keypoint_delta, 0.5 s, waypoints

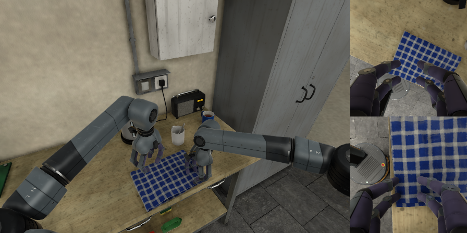R 83 722 536, -19 98 -10, -45 0 89, 42, tips 22 -31 176, 22 30 176, -22 30 176, -22 -31 176. L -126 579 497, -6 100 6, 61 -1 79, 38, tips 22 29 176, 22 -28 176, -22 -28 175, -22 28 176. Camera 748, -1 57 82, 100 2 0

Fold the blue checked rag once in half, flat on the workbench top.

R500500500500500500500500500t500500501i500501500m500501500r500500500 L499500501503500503498500496t500500499i500500500m500500500r500501500
